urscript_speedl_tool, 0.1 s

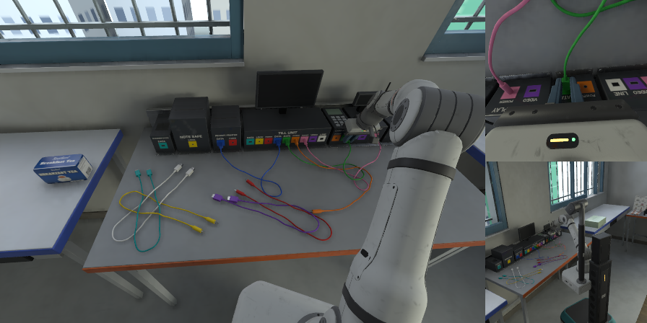R 440 553 668, -2 94 35, -100 0 -7, 15. Base. Head 17 46. Camera 604, 0 72 70, 100 0 0

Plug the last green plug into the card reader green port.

speedl(in_tool([0.019, -0.003, -0.007, 0.00, 0.00, 0.00]), a=5)
rq_move(198)
set_base([0.000, 0.000, 0.00])
set_head([0.00, 0.00])
